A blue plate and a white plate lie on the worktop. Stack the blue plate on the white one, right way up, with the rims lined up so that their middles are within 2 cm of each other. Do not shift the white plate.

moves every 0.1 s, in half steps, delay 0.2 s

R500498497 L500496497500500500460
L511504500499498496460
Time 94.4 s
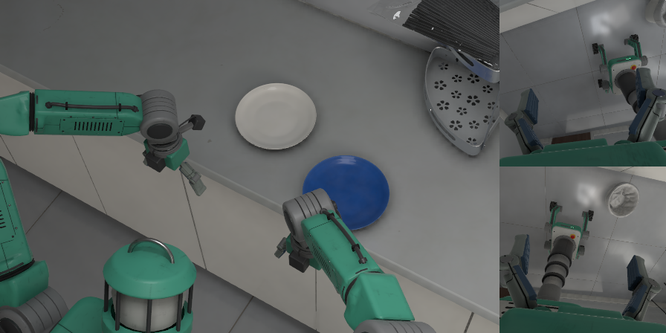C557 R500857422500600500582500443116e526771347 L432863481500600500582500443116e352787461

L526514505497494489460
L545528511494490480500
L561536517491486472460
L570542520490484468460
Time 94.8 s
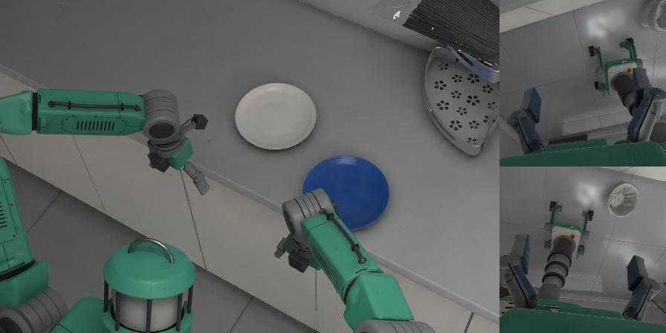C557 R500857422500600500582500443116e526771347 L435865482505600498583495445102e353788463

L572544520488482466460
L572544520488484466473e516552541
L572544520490484465500e516556541
L572546520490482465500e518556539
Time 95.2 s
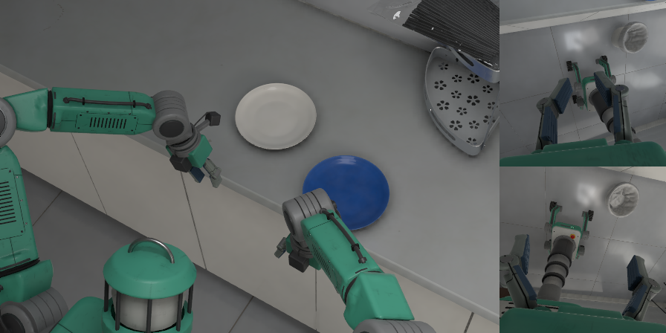C557 R500857422500600500582500443116e526771347 L449875486527596492586473456031e356795469

L572544520490482465500e520556536
L572544520490482465500e522560535
L572542520490482465500e525566535
L572542520488482466500
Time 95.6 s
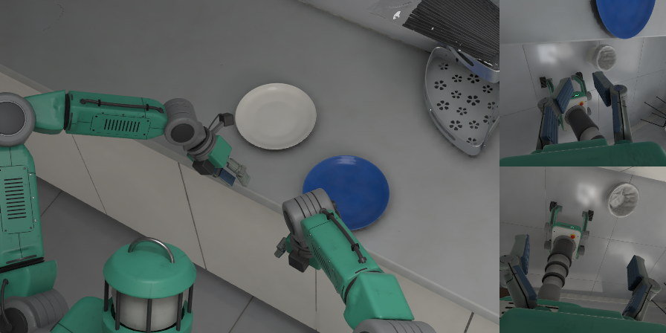C557 R500857422500600500582500443116e526771347 L464885491549586489581450469030e360805477

L571542522490484465500
L570544520490484465500
L570544520490482465500
L561536517491484472500
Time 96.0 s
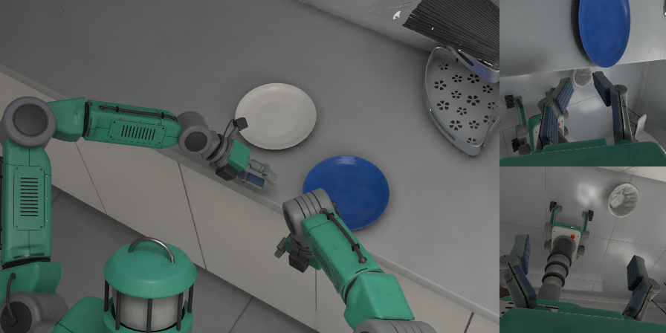C557 R500857422500600500582500443116e526771347 L479894496569572489570430483030e366819483

L545526513494488477500
L527512507497492486500
L511504500
hold
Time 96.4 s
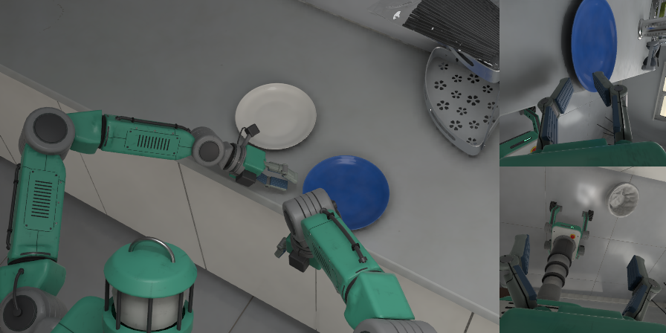C557 R500857422500600500582500443116e526771347 L490902499581557492557418495030e370834487

L501498496501500499500
hold
hold
L506504497
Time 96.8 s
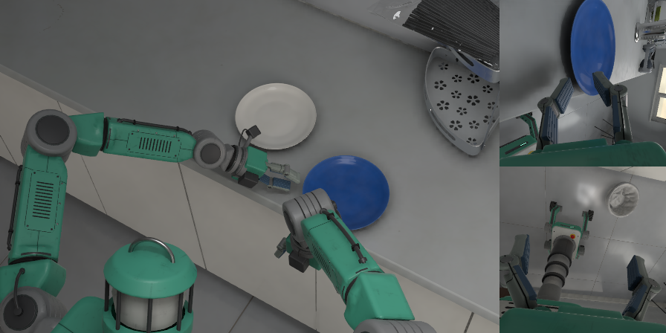C557 R500857422500600500582500443116e526771347 L491903500583556493556417495030e371837488

L514518494
L524528493
L531532494
L537526494
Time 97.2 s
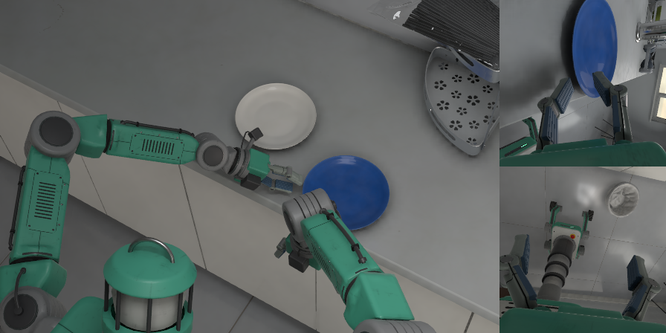C557 R500857422500600500582500443116e526771347 L493905499583556493556417495030e372838488

L542512494
L534500494500500500470
L518500495
hold
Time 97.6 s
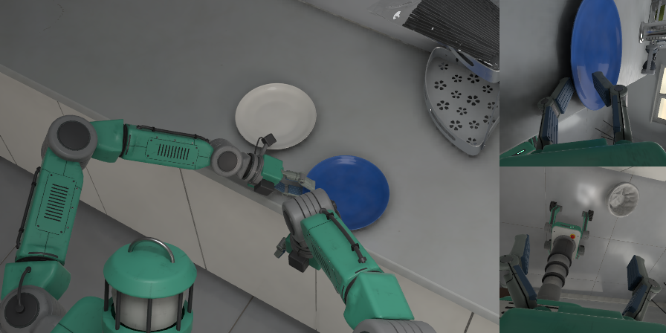C557 R500857422500600500582500443116e526771347 L501910499583556493556417495030e380843488

hold
hold
hold
hold
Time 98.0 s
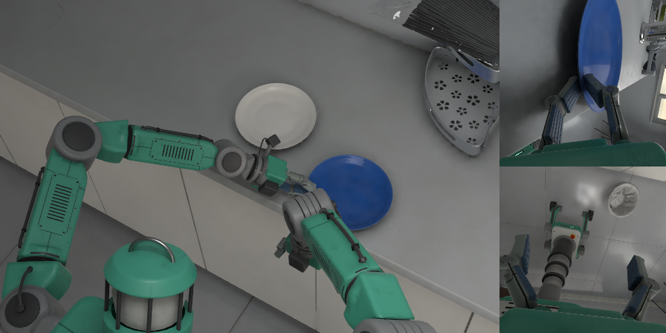C557 R500857422500600500582500443116e526771347 L502911498582556493556417495005e382843488

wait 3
L501492496
L500490494
hold
hold
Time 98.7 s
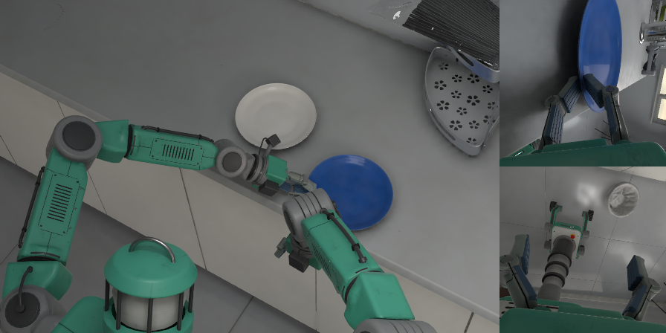C557 R500857422500600500582500443116e526771347 L502910498582556493556417495005e382843488

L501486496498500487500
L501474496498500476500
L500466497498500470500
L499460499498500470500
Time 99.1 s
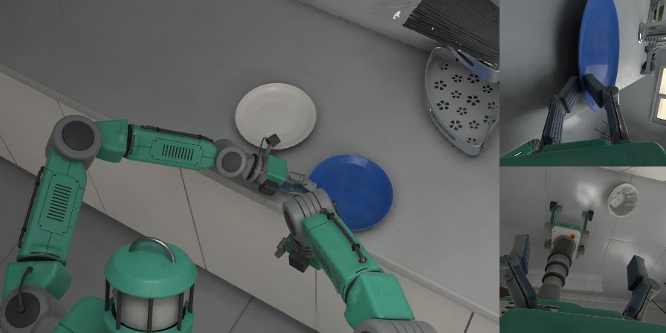C557 R500857422500600500582500443116e526771347 L502909498584554493554416496006e381844488

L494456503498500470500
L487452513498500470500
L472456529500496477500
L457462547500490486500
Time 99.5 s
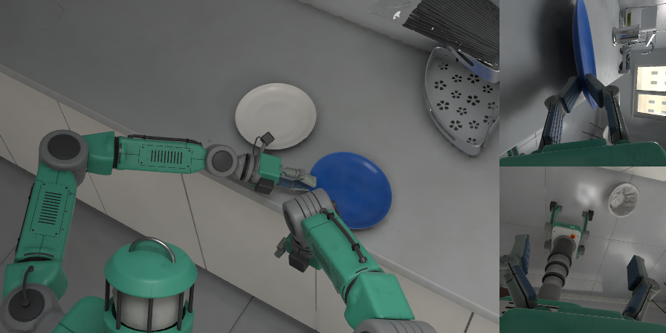C557 R500857422500600500582500443116e526771347 L502902498593536492536407497007e371858488

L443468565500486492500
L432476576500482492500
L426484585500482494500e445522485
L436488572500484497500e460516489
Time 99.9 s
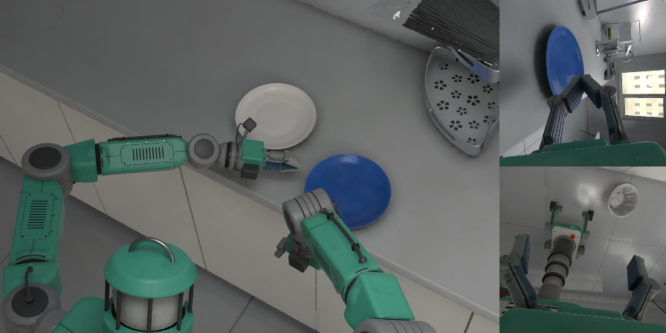C557 R500857422500600500582500443116e526771347 L494895508597525498525403499000e361866486

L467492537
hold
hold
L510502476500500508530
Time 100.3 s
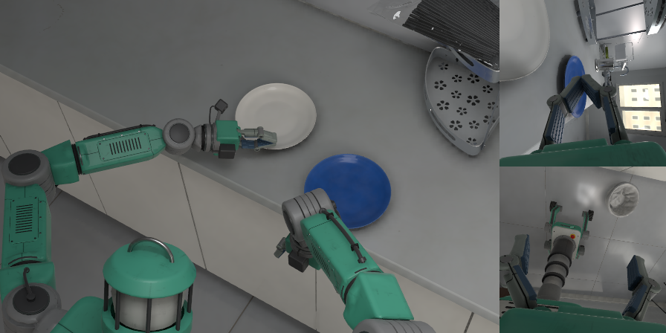C557 R500857422500600500582500443116e526771347 L481893522597522508522403502000e352868484

L518510456499500518500
L525514440499500524500
L527516435498500525500
L529520427498500528500
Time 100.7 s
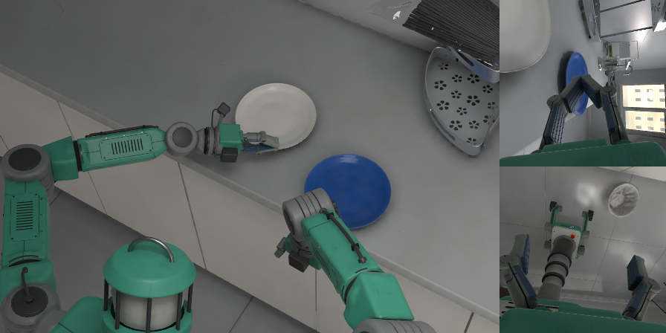C557 R500857422500600500582500443116e526771347 L483894518596528507528404502000e353861486

L529522425496498533500
L527522423498498534500
L522518437499498530500
L515514456499500521500
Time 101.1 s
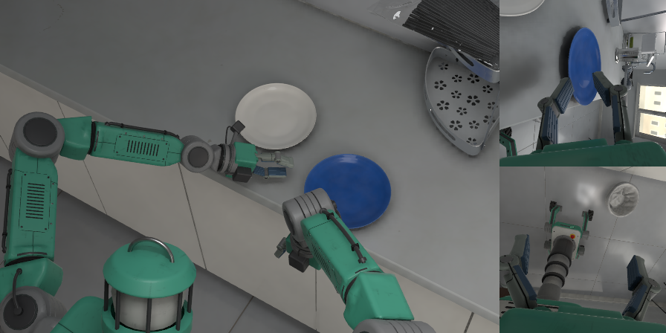C557 R500857422500600499582500443116e526771347 L489899504589545507545411504030e367835487

L505506477499500513500
hold
hold
L500498497
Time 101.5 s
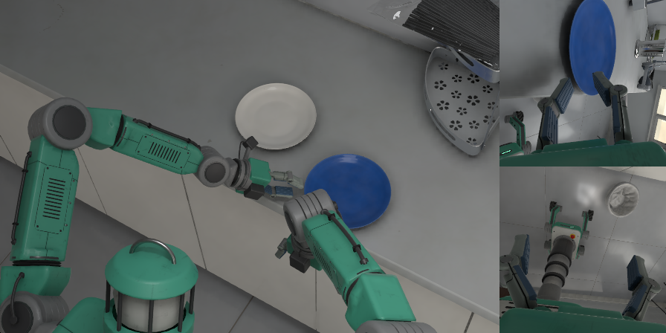C557 R500857422500600500582500443116e526771347 L493902495581558507558419505030e382817482

hold
hold
L501498496
L504498496
hold
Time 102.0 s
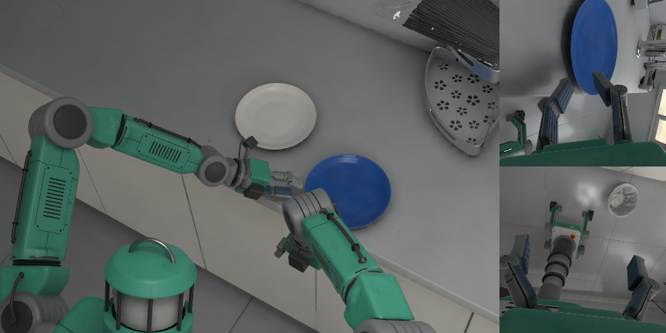C557 R500857422500600500582500443116e525771347 L492902495580559507559419505030e383817482

hold
hold
L507512498
L517526500
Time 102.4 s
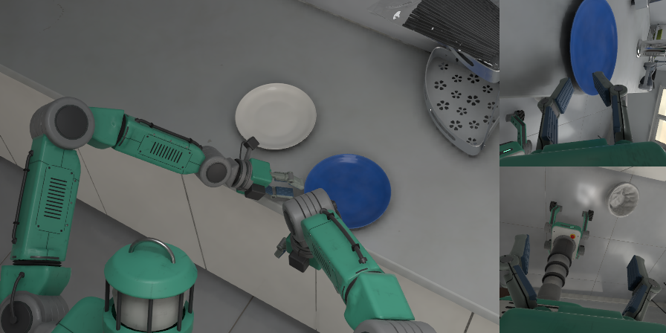C557 R500857422500600500582500443116e526771347 L493902495580559507559419505030e383817482

L527536501
L531532502
L538520501
L541506501
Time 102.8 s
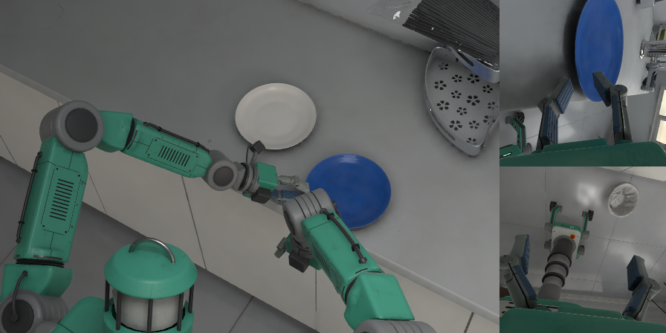C557 R500857422500600500582500443116e526771347 L497908495580559507559419505030e387821483

L530500498
hold
hold
L500498497501500499470
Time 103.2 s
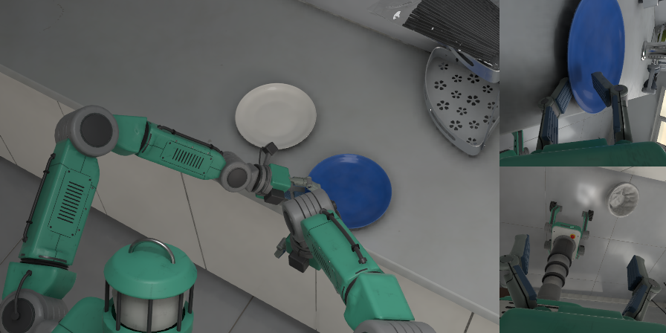C557 R500857422500600500582500443116e526771347 L503910496580559507559419505030e393825483

hold
hold
hold
hold
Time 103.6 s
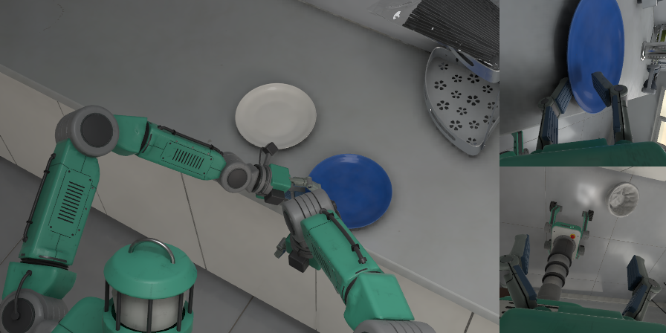C557 R500857422500600500582500443116e526771347 L503910496581559507559419505029e393825483

hold
hold
hold
hold
hold
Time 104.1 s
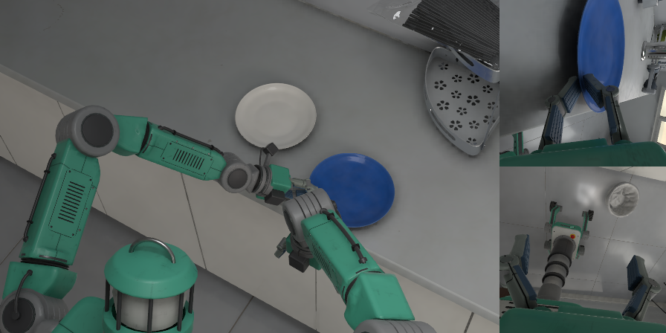C557 R500857422500600500582500443116e526771347 L503910496581559507559419505006e394825483

hold
hold
L499494499
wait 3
L500492497501500484500
L501488496502500469500e449574526
L499484499504500462500e434598528
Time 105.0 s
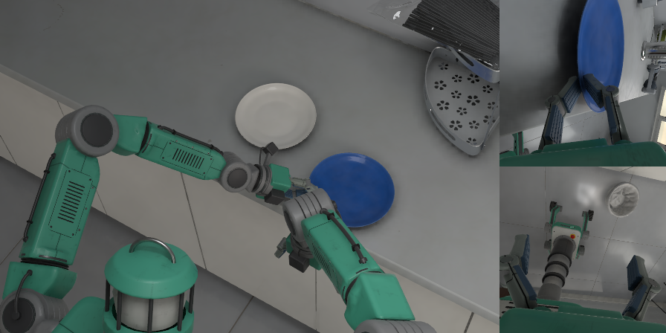C557 R500857422500600500582500443116e526771347 L503910496581559507559419505006e393825483

L501478499504500462500e435604521
L500476500504500467500e442598514
Re500502508 L500472497504500473500e455582506
L500464497503500480500e467550502
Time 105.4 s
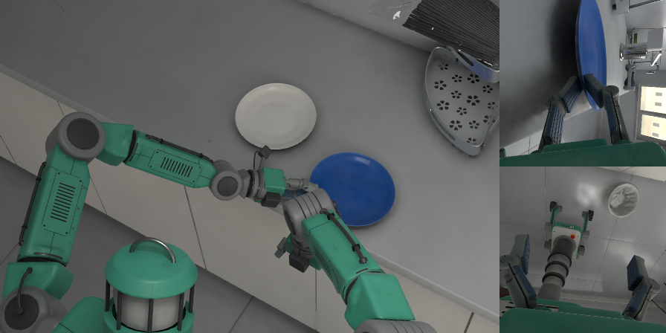C557 R500858422500600500582500443116e526771347 L504908496592539508539408504006e382841488

Re502502507 L500464497501500484500
L501460496
L500468494501500493500
L503468494
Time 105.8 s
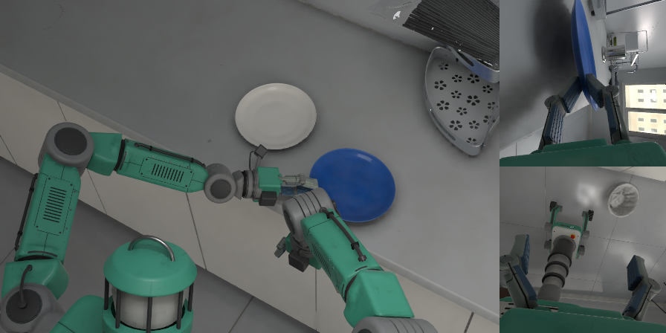C557 R500857422500600500582500443116e525770347 L504902496596526508526403502006e375850488

L500488494501500496500
L501494496
hold
L501494496500500497500
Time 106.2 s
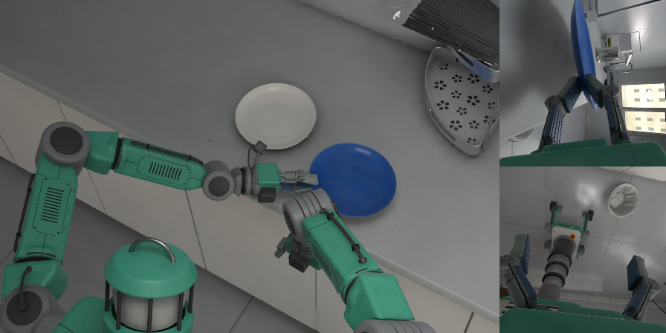C557 R500857422500600500582500443116e525771347 L504898496597523509523403502006e374849489

L500494494
L494490500
L487484510500498497500
L476480524
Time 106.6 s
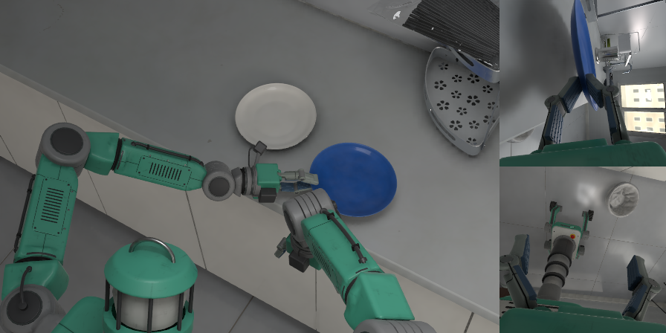C557 R500857422500600500582500443116e525771347 L504899496597523509523403502006e374850488

L465482539500496497500
L451484553501494499500
L444484563501492496500
L437486570500492497500
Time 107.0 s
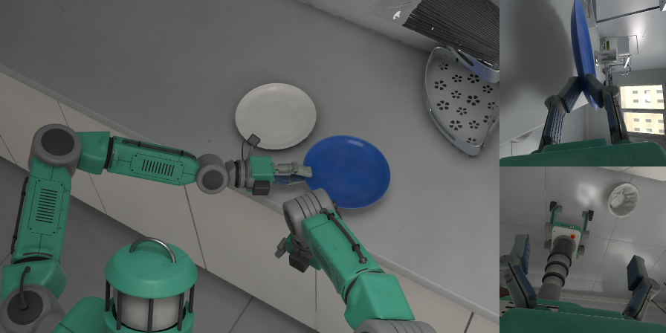C557 R500857422500600500582500443116e525771347 L499896502597523510523403503006e368851488

L432490576500490497500
L429488579503490497500
L430490577503490497500
L432490576501490496500
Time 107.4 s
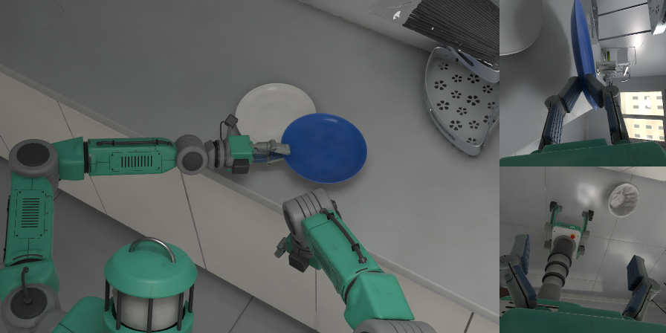C557 R500857422500600500582500443116e525771347 L487895517596523515523403504006e355863486

L437492573501492496500
L439496569500492497500
L447498560500492497500
L457500550
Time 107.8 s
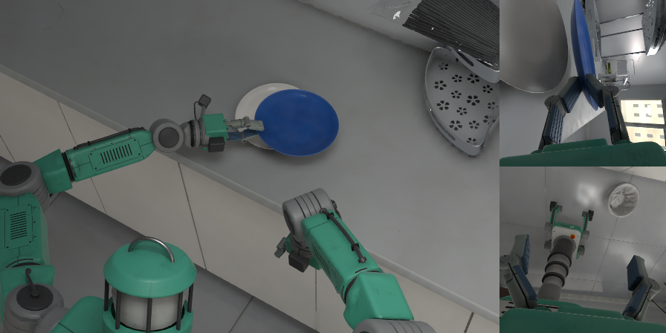C557 R500857422500600500582500443116e526771347 L472895534595523521522403505006e346875481

L469504534503496497500
L481504520
L493500507
L500494500500498497500
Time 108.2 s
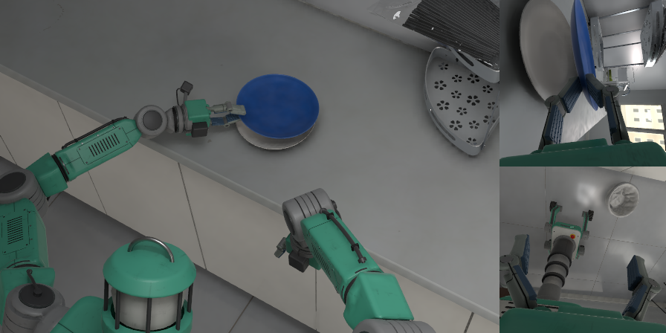C557 R500857422500600500582500443116e526771347 L462897545594523524522403506006e344879479

hold
hold
L500512497500500506500
L499530499499500510500
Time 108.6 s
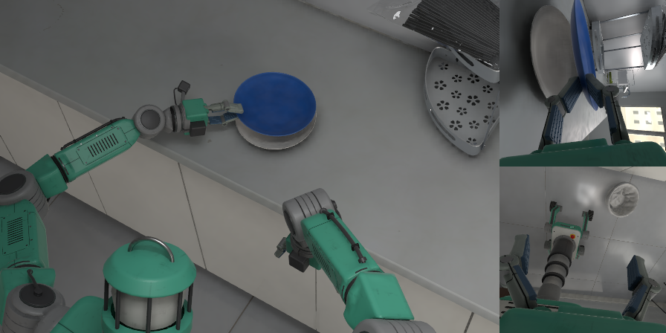C557 R500857422500600500582500443116e526771347 L461897546594522526521403506006e344879479

L499534499e516516501
L501524496500500503510e513524496
L501512496e510520496
Le507510498
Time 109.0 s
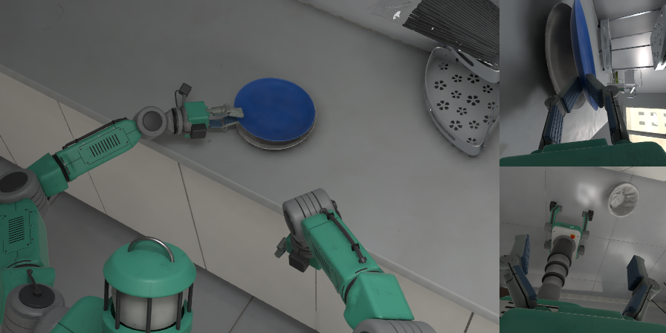C557 R500857422500600500582500443116e526771347 L461903547593527525527404507006e345879479

hold
hold
hold
L494498494
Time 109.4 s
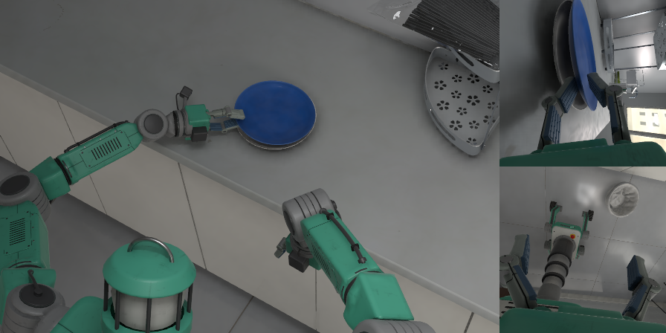C557 R500857422500600500582500443116e526771347 L461905547593528525527404507017e346881479

L487500493
L480504492
L477504492
L472502489
L466496486500500500514
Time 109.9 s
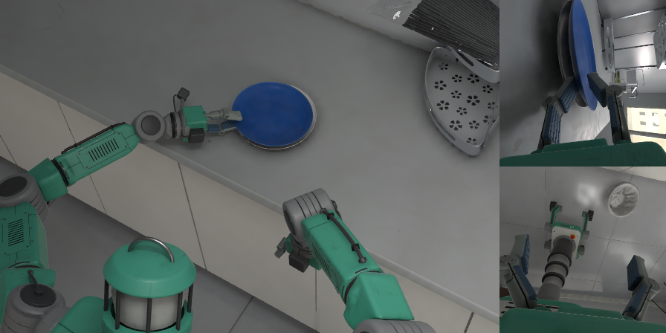C557 R500857422500600500582500443116e526771347 L459906546593528525527404507017e344881478

L452480484497500506500
L442460480496502513540
L437432481495502523540
L442416480492502531540e456412499
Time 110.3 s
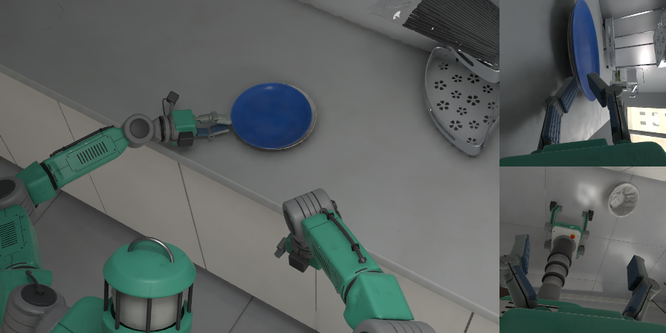C557 R500857422500600500582500443116e526771347 L451906544592529525528404508017e337879476

L452412484492500531540
L464426488493498527540
L482454493495500517525
hold
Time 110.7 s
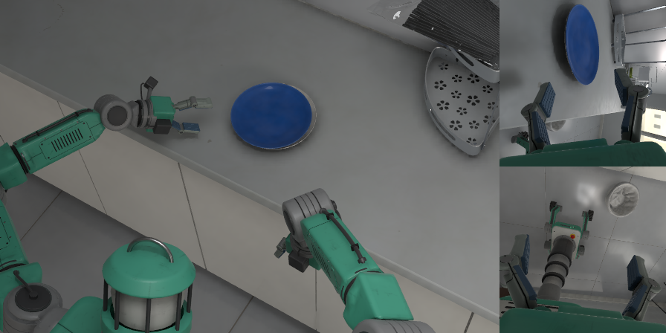C557 R500857422500600500582500443116e526771347 L439891541585546523545411512091e327862475

hold
hold
L500494497
hold
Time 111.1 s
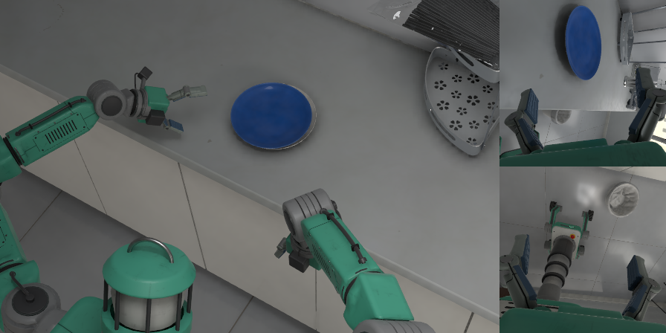C557 R500857422500600500582500443116e526771347 L437886540582553522551415514116e326858475

L501494496
hold
L503494497
hold
hold
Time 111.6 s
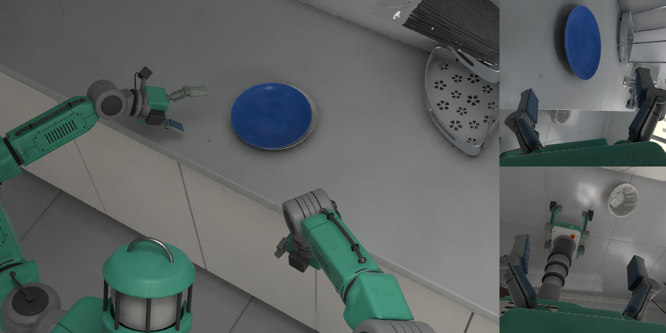C557 R500857422500600500582500443116e526771347 L437886540582553522551415514116e326858475

hold
hold
hold
hold
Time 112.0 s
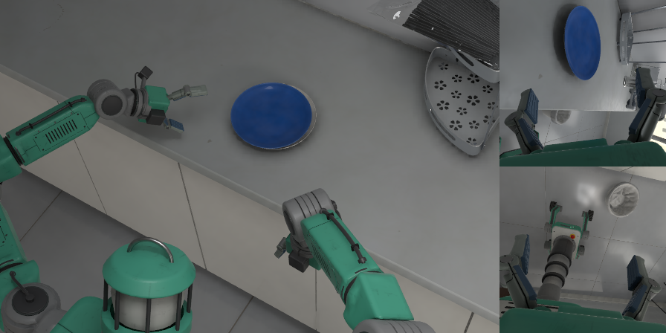C557 R500857422500600500582500443116e526771347 L437886540582553522551415514116e326858475

hold
hold
hold
hold
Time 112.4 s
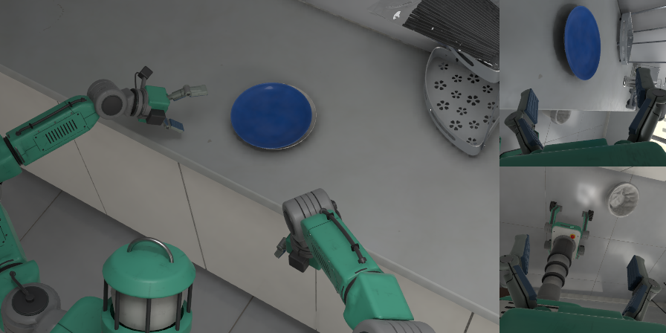C557 R500857422500600500582500443116e526771347 L437886540582553522551415514116e326858475

done
